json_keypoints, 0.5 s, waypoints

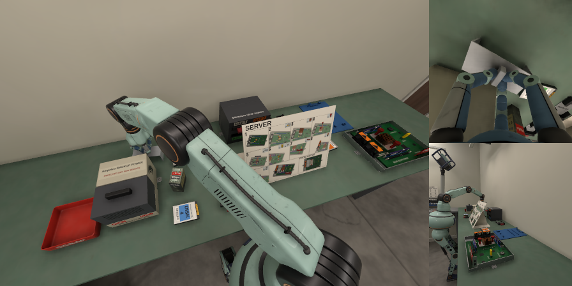R 556 382 71, 1 0 -100, -10 -99 0, 6, tips 0 -14 146, 5 8 143, -6 8 144. Base. Camera 43 190 695, 59 -17 -79, -27 -96 0
{"arm": {"points": [554.8, 382.3, 190.9, 557.0, 395.1, 70.9, 554.4, 369.4, 70.9], "thumb": [0.0, -14.2, 146.0], "index": [5.0, 7.6, 143.3], "middle": [-5.9, 7.5, 143.5]}, "base": [0.0, 0.0, 0.000]}

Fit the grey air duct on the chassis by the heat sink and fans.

{"arm": {"points": [554.0, 375.3, 230.9, 557.3, 396.8, 110.9, 552.3, 353.3, 111.0], "thumb": [0.0, 13.7, 128.0], "index": [-19.9, -11.4, 119.4], "middle": [20.1, -11.5, 119.5]}, "base": [0.0, 0.2, 0.000]}
